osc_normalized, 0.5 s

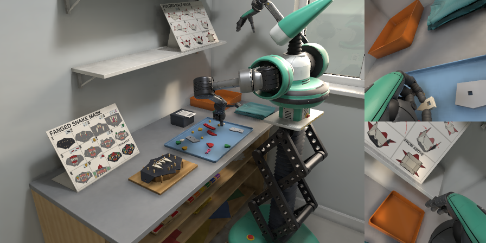R 509 -334 569, 0 0 -100, 99 10 0, 96, tips 15 -12 123, 21 106 124, 4 106 125, -13 107 122, -28 104 102. L 429 -2 31, 0 0 -100, -64 77 0, 4, tips 18 -33 106, 18 -60 108, 7 -44 66, -10 -41 59, -21 -40 53. Base. Camera -637 1414 827, 65 -65 -40, -71 -70 -2

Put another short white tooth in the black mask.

[0.000, 0.000, 0.000, 0.000, 0.000, 0.000, -1.00, 0.000, 0.000, 0.000, 0.000, 0.000, 0.000, 0.000, 0.000, 0.000, 0.000, 0.000, 0.000, 0.000, 0.000, 0.000, 0.240, 0.538, 0.348, 0.000, 0.003, -0.179, 1.00, -0.001, -0.021, -0.005, 0.005, 0.012, -0.004, 0.000, -0.006, -0.009, 0.000, -0.004, -0.009, -0.003, -0.004, -0.007, 0.000, 0.000, 0.000]
